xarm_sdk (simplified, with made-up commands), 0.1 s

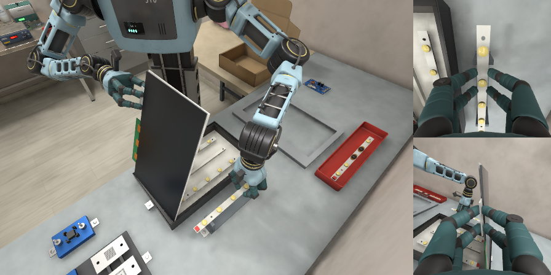R 395 59 277, 54 84 -7, 80 -49 35, 0, tips 19 -7 130, 19 5 130, -19 7 130, -19 -5 130. L 503 364 57, 0 0 -100, 67 74 0, 13, tips 19 15 130, 19 -14 129, -19 -14 130, -19 15 130. Base. Camera 814 309 645, -63 -12 -76, -14 99 -3
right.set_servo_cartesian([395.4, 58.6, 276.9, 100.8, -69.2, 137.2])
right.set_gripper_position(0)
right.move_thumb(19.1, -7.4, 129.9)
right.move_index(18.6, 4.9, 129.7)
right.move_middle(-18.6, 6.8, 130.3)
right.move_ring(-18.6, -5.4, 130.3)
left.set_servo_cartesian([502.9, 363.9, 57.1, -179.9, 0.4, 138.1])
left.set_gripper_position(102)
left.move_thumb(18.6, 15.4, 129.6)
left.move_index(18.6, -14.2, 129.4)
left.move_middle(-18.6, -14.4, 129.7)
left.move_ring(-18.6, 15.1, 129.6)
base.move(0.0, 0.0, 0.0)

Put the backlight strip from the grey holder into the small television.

right.set_servo_cartesian([396.2, 59.0, 276.2, 101.8, -69.4, 136.2])
right.move_thumb(18.6, 13.1, 117.4)
right.move_index(18.6, -13.1, 120.7)
right.move_middle(-18.6, -25.2, 106.3)
right.move_ring(-18.6, 23.6, 109.3)
left.set_servo_cartesian([473.7, 355.3, 74.3, -179.9, 0.4, 138.1])
left.set_gripper_position(0)
left.move_thumb(18.6, 9.2, 127.6)
left.move_index(18.6, -3.8, 125.3)
left.move_middle(-18.6, -3.6, 125.7)
left.move_ring(-18.6, 4.1, 125.6)
